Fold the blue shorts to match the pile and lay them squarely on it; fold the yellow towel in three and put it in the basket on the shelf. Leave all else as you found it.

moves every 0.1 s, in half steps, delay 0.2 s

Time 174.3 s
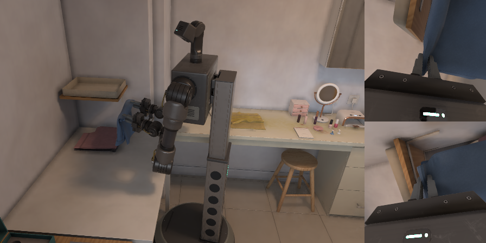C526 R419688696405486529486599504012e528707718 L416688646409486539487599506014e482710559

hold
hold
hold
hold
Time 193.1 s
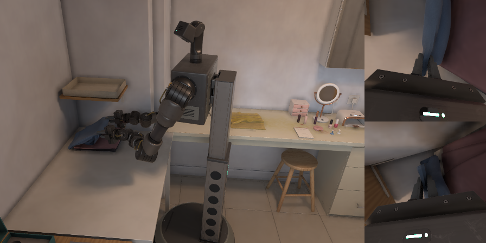C526 R375726706406522526521598494012e497702714 L373726656410522537520598492014e460703573

R526518497 L526518497
R528520499500500496500 L528520497498500496500
R528520499498500496500 L530522497498500496500
R530522499498502496500e520504507 L530522497498500496500
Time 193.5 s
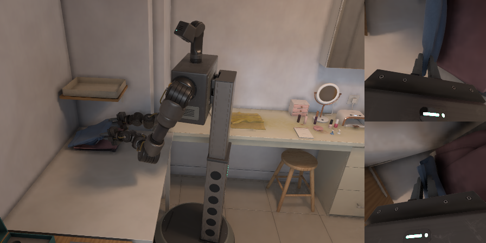C526 R380730706406525525524597494012e502703714 L378730656410525537523597490014e464704572

R530524499498502496500 L528522497498500496500
R526522499498500496500 L528522497498500496500
R526522497498500496500 L526522499498500496500
R524520497500500496500 L526522499
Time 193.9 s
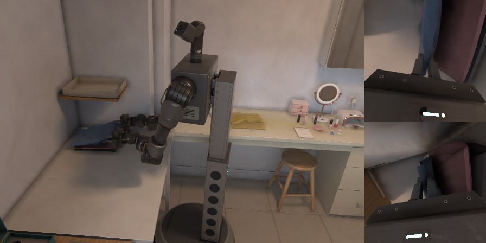C526 R386734706407528526527596492012e506704716 L384734655411528537526596489014e467706571

R522518499500500496500 L522520497498500496500
R520516499498500496500 L520516497
R518516499498500496500 L516512499
L512508499
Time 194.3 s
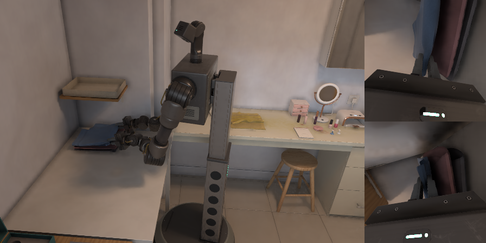C526 R390738705408530525529595492012e509705716 L389738655412530537528595488014e470707571

hold
R502500500 L500500500500500498500
L500500500
hold
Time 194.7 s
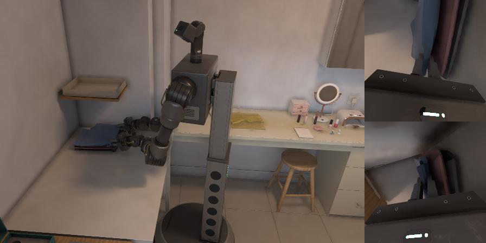C526 R391740705408531525530595492012e510706716 L390740655412531537529595488014e471707571

hold
R504500500 L504500498
R510500500 L508500498
R514500499 L514500499
R516498499 L516498499
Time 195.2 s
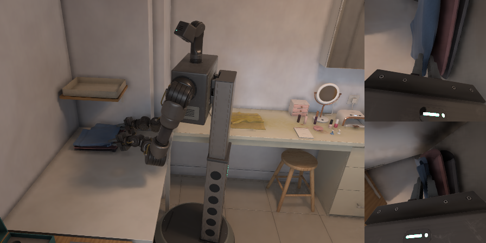C526 R392740705408531525530595492012e511706716 L390740655412531537529595488014e472707571

R514498499 L514498497
R510500498 L510500497
R506500498 L506500498
hold
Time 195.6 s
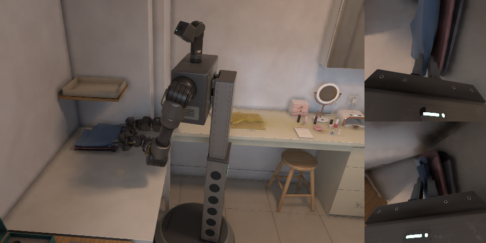C526 R395740705408531525530595492012e513706716 L393739654412531537529595488014e473708570

hold
hold
R500496500500500500523 L500496498500500500522
R500490500 L500492498
R500490500 L500490498e492498498
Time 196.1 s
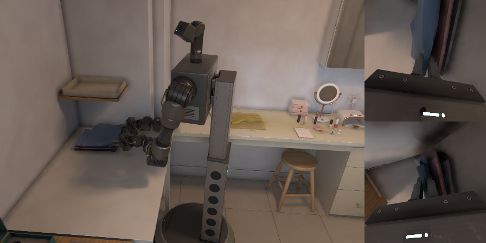C526 R395739705408531525530595492012e513706716 L394739654412531537529595488014e474708570

R502492498 L502490500
R506496498 L508496498
R512496497 L512498497
R518498495 L516498493
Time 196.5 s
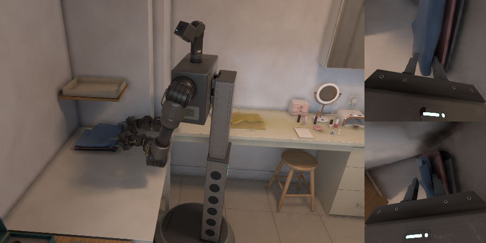C526 R396738705408531525530595492035e514706717 L394738654412531537529595488036e473708569

R520498493e512500505 L520498493
R520498495 L520498491
R522498495 L520500491
R524500493 L522498491
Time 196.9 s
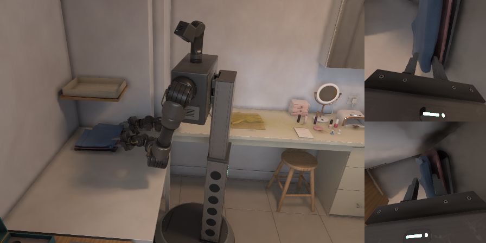C526 R399737704408531525530595492035e517706717 L398738653412531537529595488036e475708568

R526500491 L527498489
R530496491 L531496488
R532492492 L531494488
R537486490 L535486486
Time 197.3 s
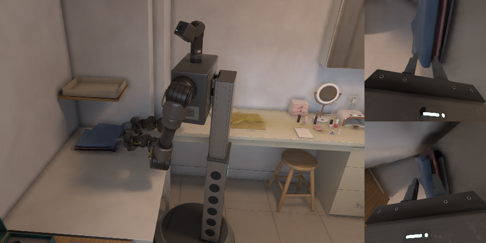C526 R405737702408531525530595492035e521707717 L403737650412531537529595488036e479709565

R541480488 L539480484
R547474486e532500506 L543472482
R545470486 L545472482
R528480491 L529480487
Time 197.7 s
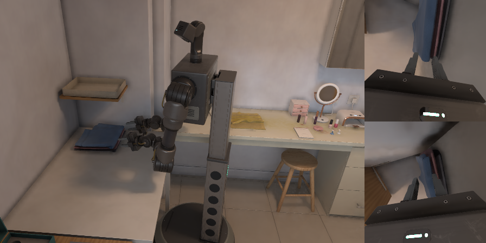C526 R413733700408531525530595492035e528707718 L411733647412531537529595488036e484710561

R512492499
hold
hold
hold
